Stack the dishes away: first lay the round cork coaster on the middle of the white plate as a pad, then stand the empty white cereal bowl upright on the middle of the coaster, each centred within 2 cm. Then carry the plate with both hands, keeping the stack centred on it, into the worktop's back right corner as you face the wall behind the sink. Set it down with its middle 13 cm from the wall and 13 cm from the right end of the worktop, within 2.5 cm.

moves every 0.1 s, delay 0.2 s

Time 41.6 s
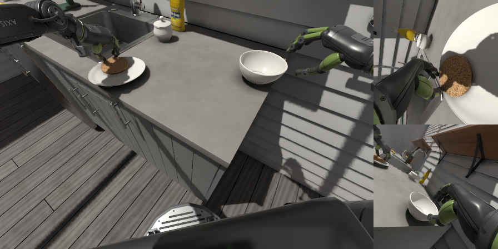C553 R575556342468577556461436566046t515517624i521577625m504578625r488578622l473580609e634553235 L427578389477590537427510432030t514476624i523430625m507431625r490460566l479461560e403523284

L504503492t502488497i499505498m500505498r500500497l501500497e497499497
L504502493t502488497m500506498e496501497
L503501494t502494499i500503499m500502499
L501500496t501502501i501499501m500499501r500500497l501500497
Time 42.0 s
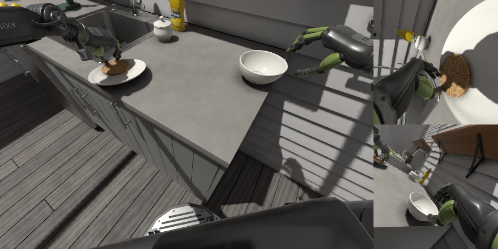C553 R575556342468577556461436566046t515517624i521577625m504578625r488578622l473580609e634553235 L429579386477590537427510432022t514470623i523433625m507434624r490460564l479461558e402522282

L500501497t500505502i501497501m500497501
Lt500506501i501497501m500497501r500500497l500500498
Lt500505501i501497500r499499499l500499499
Lt501505501l499499500
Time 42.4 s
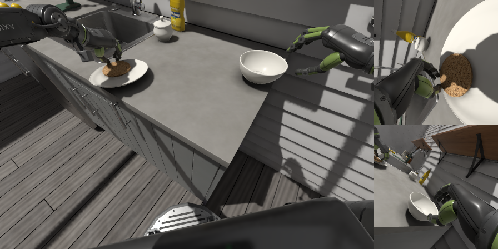C553 R575556342468577556461436566046t515517624i521577625m504578625r488578622l473580609e634553235 L430579385477590537427510432020t515469623i523433625m507434624r491460561l480461555e401521282

Lm500499501r500499502l500499501
L499500499t501504501i500498501l500500502
L499499499m500499500r500500503
L499497499t501502501i500500501l500501502
